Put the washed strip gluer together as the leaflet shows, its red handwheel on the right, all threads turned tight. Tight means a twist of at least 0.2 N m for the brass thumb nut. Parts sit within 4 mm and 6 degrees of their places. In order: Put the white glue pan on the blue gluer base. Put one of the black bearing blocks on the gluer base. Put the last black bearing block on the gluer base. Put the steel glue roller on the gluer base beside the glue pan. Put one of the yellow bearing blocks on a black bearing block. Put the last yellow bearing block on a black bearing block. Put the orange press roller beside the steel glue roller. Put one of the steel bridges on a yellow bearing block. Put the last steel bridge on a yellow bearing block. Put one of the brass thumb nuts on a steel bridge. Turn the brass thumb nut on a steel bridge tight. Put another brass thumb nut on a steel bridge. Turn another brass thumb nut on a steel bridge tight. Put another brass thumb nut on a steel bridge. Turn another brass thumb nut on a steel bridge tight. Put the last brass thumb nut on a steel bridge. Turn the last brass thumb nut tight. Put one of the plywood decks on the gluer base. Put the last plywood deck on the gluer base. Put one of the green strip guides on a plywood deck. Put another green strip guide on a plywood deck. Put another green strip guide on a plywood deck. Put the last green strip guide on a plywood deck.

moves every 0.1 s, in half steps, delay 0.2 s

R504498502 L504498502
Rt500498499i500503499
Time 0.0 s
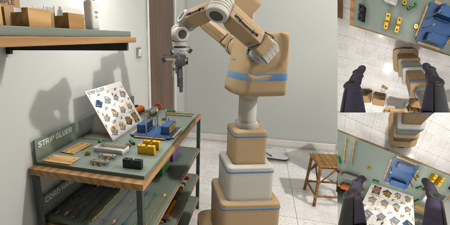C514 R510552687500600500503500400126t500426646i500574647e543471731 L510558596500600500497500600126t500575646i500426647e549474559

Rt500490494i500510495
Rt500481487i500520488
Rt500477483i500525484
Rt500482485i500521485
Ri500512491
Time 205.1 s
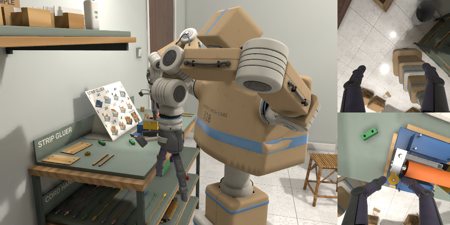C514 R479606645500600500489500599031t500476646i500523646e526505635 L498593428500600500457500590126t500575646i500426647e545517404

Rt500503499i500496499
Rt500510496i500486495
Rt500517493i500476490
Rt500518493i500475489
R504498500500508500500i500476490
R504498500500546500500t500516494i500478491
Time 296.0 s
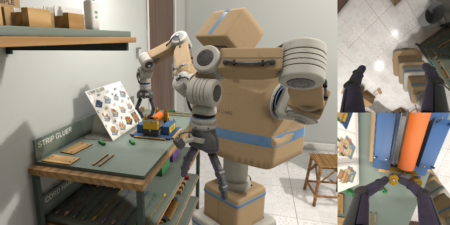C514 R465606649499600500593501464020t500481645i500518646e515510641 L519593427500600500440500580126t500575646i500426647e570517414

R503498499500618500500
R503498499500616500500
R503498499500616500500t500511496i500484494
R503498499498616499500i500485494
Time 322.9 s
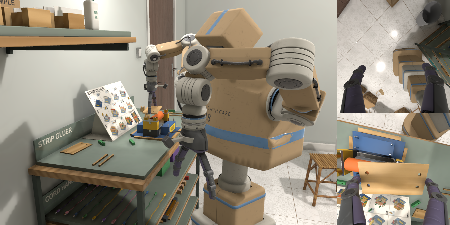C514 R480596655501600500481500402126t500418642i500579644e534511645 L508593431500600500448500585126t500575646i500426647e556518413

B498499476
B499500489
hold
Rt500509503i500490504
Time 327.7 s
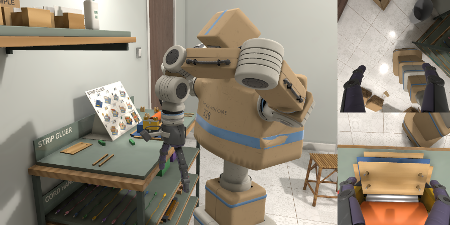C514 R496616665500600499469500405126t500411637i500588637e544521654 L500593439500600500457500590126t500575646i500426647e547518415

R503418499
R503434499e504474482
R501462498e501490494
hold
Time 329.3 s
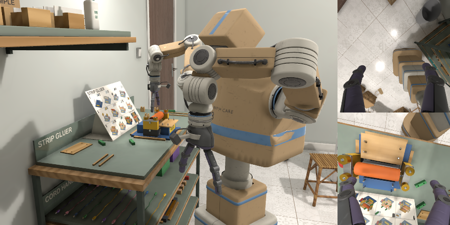C514 R473597654500600499490499401126t500411637i500588637e522513649 L523593434500600500439500579126t500575646i500426647e578517422

B485489576
B485489574
B487490568
B489491559
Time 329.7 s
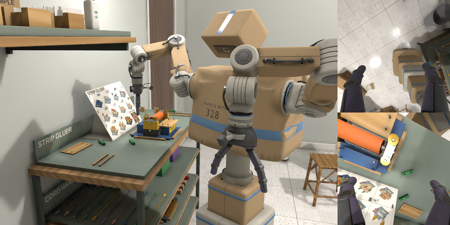C514 R451597638501600500512499401126t500411637i500588637e501513644 L549593434500600500423500564126t500575646i500426647e605517434

B490493548
B493495535
B496497522
hold
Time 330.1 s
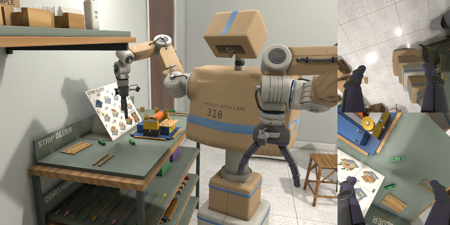C514 R438597624501600500527499404126t500411637i500588637e487513638 L567593438500600500414500551126t500575646i500426647e620518445

hold
hold
hold
R479508484500510500500
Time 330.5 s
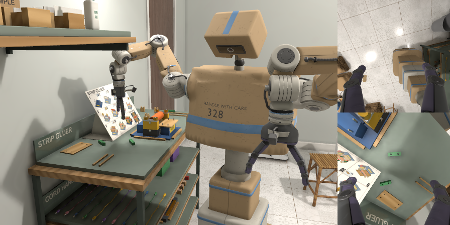C514 R436597621501600500530499405126t500411637i500588637e486513637 L569593438500600500413500549126t500575646i500426647e622518447

R455518464500520500500
R430528451500528500500
R417532450499534502500t500501500i500499501
R409534454501536503500e406528451
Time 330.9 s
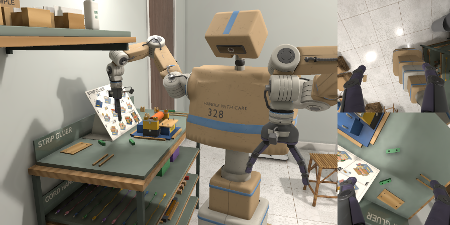C514 R429600616501600500521499402126t500411637i500588637e475515634 L569593439500600500413500549126t500575646i500426647e621517447

R405534462501536503500e409524439
R403532472501538503500e414526433
R399532481501538503500e418538430
R409528492499532502500
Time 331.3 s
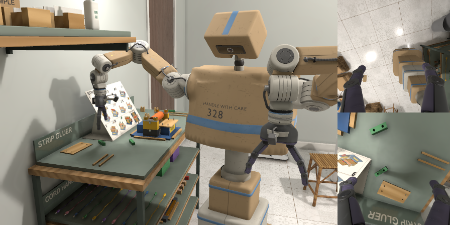C514 R409608608501600500495500400126t500412637i500588638e456521623 L569593438500600500413500549126t500575646i500426647e622517447

R422524498499528502500
R430518504501526503500
R435516508501524503500t500502502i500495503
R441514509500520504500t500499499i500501500
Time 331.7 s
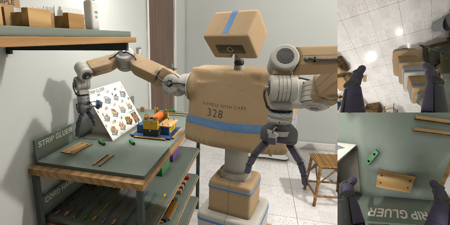C514 R391614606501600499472500404126t500412637i500588638e442530608 L569593439500600500413500549126t500575646i500426647e622517447

R463512505t500500501i500501500
R486508502t500499500i500502499
R500504500499500502500
hold
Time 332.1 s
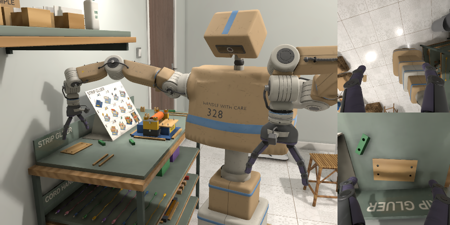C514 R381618608500600500461500408126t500411637i500587639e437536599 L569593438500600500413500549126t500575646i500426647e622517447

R504498500
hold
hold
hold
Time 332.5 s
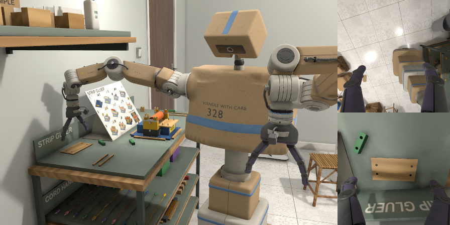C514 R380619607500600500461500408126t500411638i500587638e437536599 L569593438500600500413500549126t500575646i500426647e622517447

hold
hold
R504496500
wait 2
R504516500
R505536498t500502501i500498501
R507552499
R504552500t500504502
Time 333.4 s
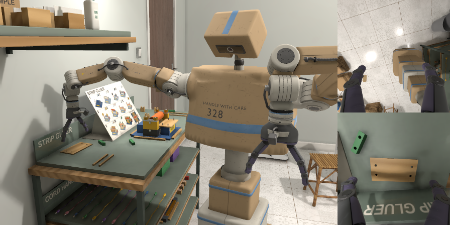C514 R381623607500600500461500408126t500412638i500587638e437538599 L569593438500600500413500549126t500575646i500426647e622517447

R505548502t500506503i500494503
R504536500t500501500i500499500
R504526500t500504502i500494503
R504518502t500507503i500488505
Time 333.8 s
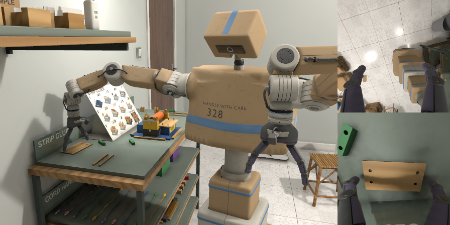C514 R381633607500600500461500408126t500417640i500583640e436543600 L569593438500600500413500549126t500575646i500426647e622517447

R504508502t500511505i500482507
Rt500508504i500487505
Rt500510505i500485506
Rt500511505i500484506
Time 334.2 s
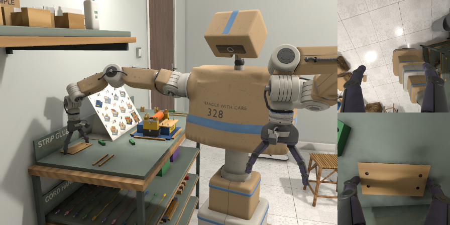C514 R381635607500600500461500408126t500418641i500581642e436545600 L570593438500600500413500549126t500575646i500426647e622517447

Rt500513505i500483506
Rt500513505
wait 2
R504504502
R504506502i500482507
hold
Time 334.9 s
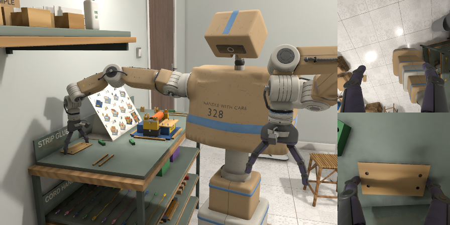C514 R381635607500600500461500408126t500418641i500580642e436545600 L569593438500600500413500549126t500575646i500426647e622517447

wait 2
Ri500483506
R504504502t500511505i500486506
R504502502t500509504i500488505
Ri500490504
R505500502
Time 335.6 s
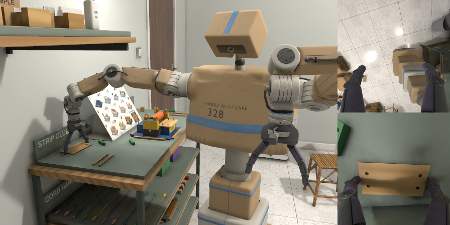C514 R381635607500600500461500408126t500418641i500580642e436545600 L570593438500600500413500549126t500575646i500426647e622517447

R505498502t500508504i500491504
hold
R504496502
R504488500
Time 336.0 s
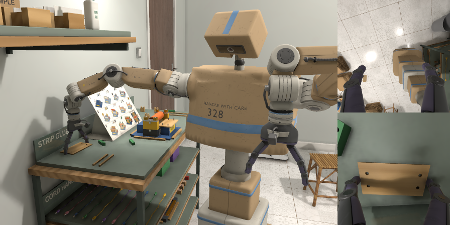C514 R381635607500600500461500408126t500418642i500581642e436545600 L569593439500600500413500549126t500575646i500426647e622517447

R506478501
R513462501500498500500
R523450502500496500500t500506502
R536452503500494500500e520464538
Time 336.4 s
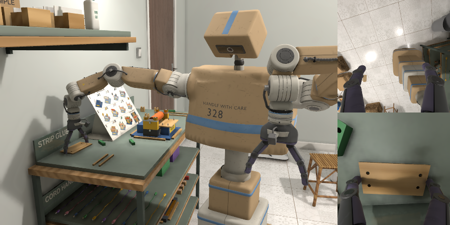C514 R381633607500600500461500408126t500419642i500581642e436542601 L569593439500600500413500549126t500575646i500426647e622517447

R546462505500494500500e526466549
R552466506500494500500t500506503e530466551
R555466505500492500500
R570456505500490500500
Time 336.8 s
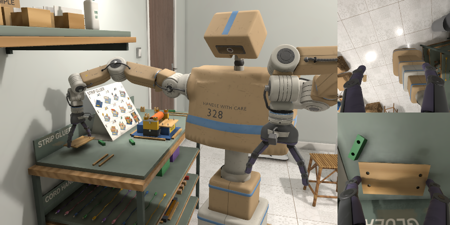C514 R387625607500600500465500406126t500419642i500581642e442535611 L570593438500600500413500549126t500575646i500426647e622517447

R586446508500486500500
R596442511501486498500
R597442509499486497500
R593442507499486497500
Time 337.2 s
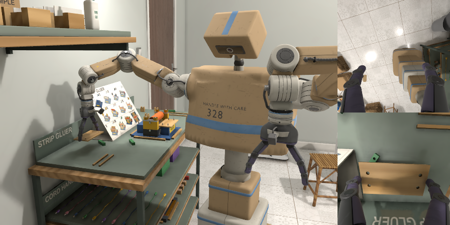C514 R403616609499600500473500404126t500419642i500581642e455523623 L569593438500600500413500549126t500575646i500426647e622518447

R595440508499484497500
R591442508501484498500
R586444508501486498500
R570454505499488497500
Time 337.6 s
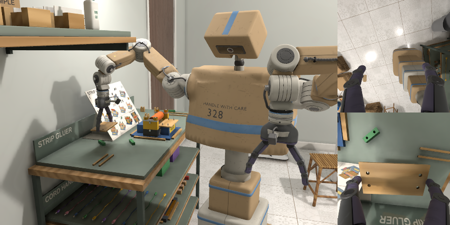C514 R422605610499600500483500401126t500419642i500581642e472514631 L569593439500600500413500549126t500575646i500426647e622518447

R549466503499492497500
R528478502
hold
hold
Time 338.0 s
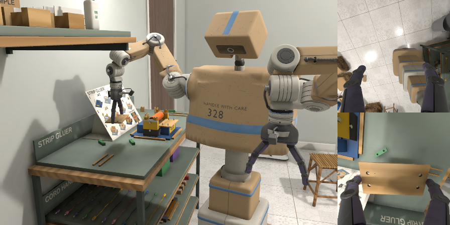C514 R435597611499600501490501401126t500419642i500581642e483510633 L570593439500600500413500549126t500575646i500426647e622518447

hold
hold
hold
R500496500
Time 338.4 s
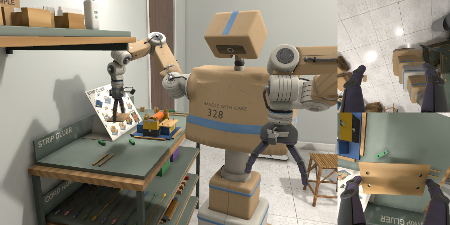C514 R435596611500600501490501401126t500419642i500581642e483510633 L569593439500600500413500549126t500575646i500426647e622518447

hold
hold
hold
B499500500
B492498494
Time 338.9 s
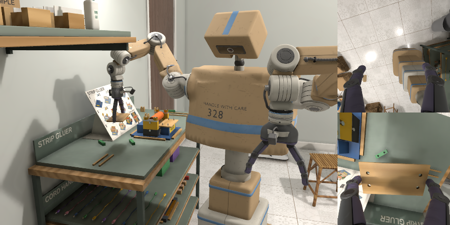C514 R435596611500600501490501401126t500419642i500581642e482510633 L569593439500600500413500549126t500575646i500426647e622518447

B478494483
B464489472
R504498511497500501500 B452486463
B446485458
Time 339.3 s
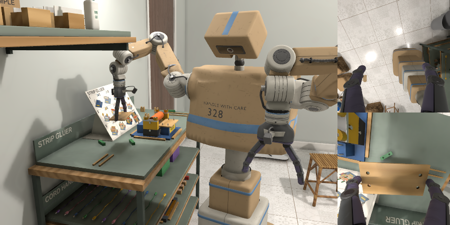C514 R440596624500600501486501401126t500419642i500581642e489510646 L567594446500600501415500553126t500575646i500426647e620517453

B445486457
B448486460
B459489468
B472492478
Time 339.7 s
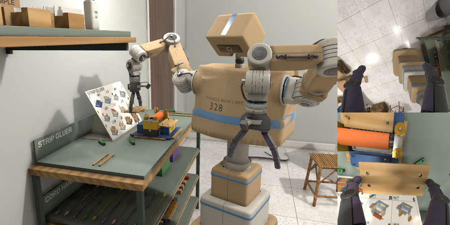C514 R456596663500600500474500403126t500419642i500581642e507510676 L560593471500600500422500562126t500575646i500426647e613518470

B487496489
hold
hold
hold
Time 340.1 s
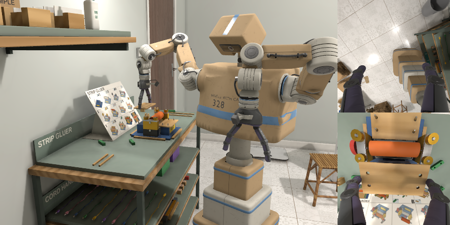C514 R462596674500600500470500405126t500419642i500581642e513510686 L559593478500600500424500566126t500575646i500426647e611518475

hold
hold
hold
Rt500505502i500489504
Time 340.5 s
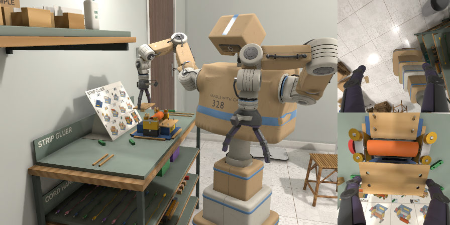C514 R462596674500600500470500405126t500419642i500581642e513510686 L559593478500600500425500566126t500575646i500426647e611518475

hold
hold
hold
R503516503
R504534506
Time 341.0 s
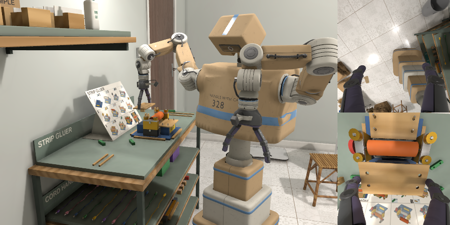C514 R462596674500600500470500405126t500418642i500580643e513510686 L559593478500600500424500566126t500575646i500426647e611518475

R503546508
R502550505
R504544502
R504536502
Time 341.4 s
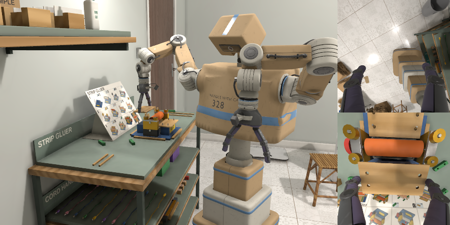C514 R462604675500600500470500405126t500418642i500580643e511514689 L559593478500600500424500566126t500575646i500426647e611518475

R502522501
R503512499t500507503i500492504
R504506500
hold
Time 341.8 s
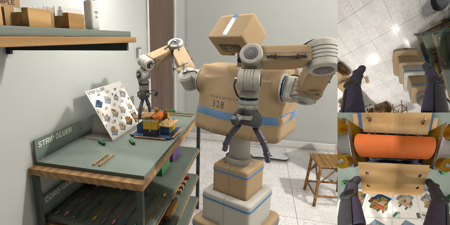C514 R462612675500600500470500405126t500418642i500580643e509518690 L559593478500600500424500565126t500575646i500426647e612518475

R502500501
hold
hold
hold
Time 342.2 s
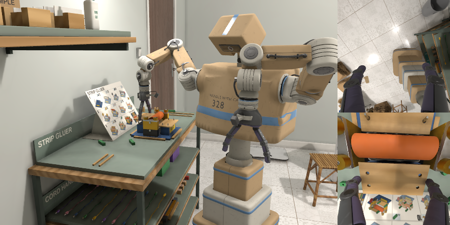C514 R462613675500600500470500405126t500419642i500581643e508518691 L559593478500600500424500565126t500575646i500426647e612518475

hold
hold
R504496502
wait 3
R503504499
R503510499501498503500
R503512499
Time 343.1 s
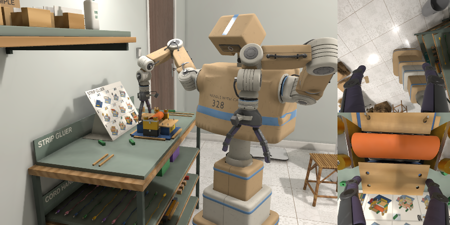C514 R462613675500600500470500405126t500419642i500581643e508518691 L559593478500600500424500566126t500575646i500426647e611518475

R503510499
R502506501
hold
hold
